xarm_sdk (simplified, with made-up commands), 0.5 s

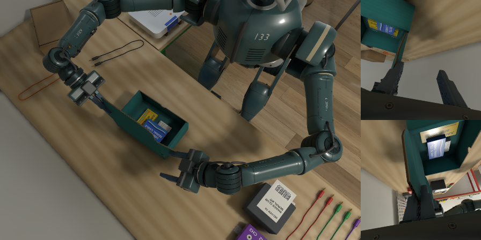R 555 -238 968, 5 75 -66, -100 6 0, 3. L 595 26 948, 18 -80 -58, 98 22 0, 60. Base. Camera 701 158 1725, -30 -22 -93, -55 83 -2
right.set_servo_cartesian([555.4, -238.0, 968.1, -179.7, 48.5, -93.4])
right.set_gripper_position(20)
left.set_servo_cartesian([595.2, 26.4, 948.0, 180.0, 54.8, 102.5])
left.set_gripper_position(464)
base.move(0.0, 0.0, 0.0)

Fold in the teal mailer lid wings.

right.set_servo_cartesian([556.3, -237.9, 968.4, -179.5, 48.5, -93.6])
right.set_gripper_position(0)
left.set_servo_cartesian([561.1, -17.2, 947.8, 180.2, 55.2, 87.7])
left.set_gripper_position(467)
base.move(0.1, 0.1, 0.0)
